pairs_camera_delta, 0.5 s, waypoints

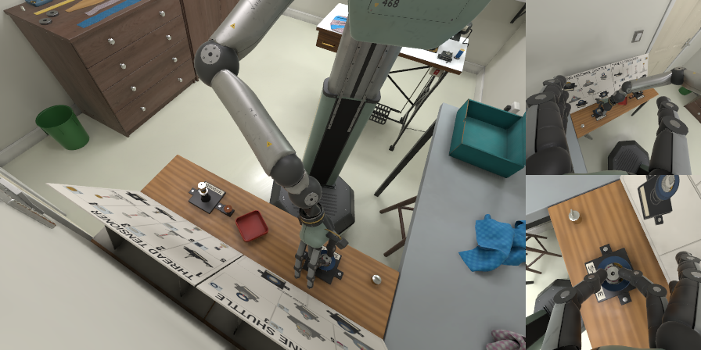R 174 226 684, 33 81 49, -74 55 -40, 15, tips 0 -18 145, 23 90 138, 0 15 147, -23 90 138. L 332 -197 291, -79 59 17, -48 -76 43, 126, tips 0 76 145, 23 -74 147, 0 -74 147, -23 -74 147. Base. Camera 756, 4 -55 -83

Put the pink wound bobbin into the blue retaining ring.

R: position x=+0 y=+1 z=+1 rotation rx=+0.3 ry=+0.1 rz=+0.0 grip=+4 thumb thumb_x=+0 thumb_y=-2 thumb_z=+0 index index_x=+0 index_y=+1 index_z=+0 middle middle_x=+0 middle_y=+2 middle_z=-1 ring ring_x=+0 ring_y=+1 ring_z=+0 | L: position x=+0 y=+0 z=+0 | base forward=+0 left=-1 turn_left=+0.0
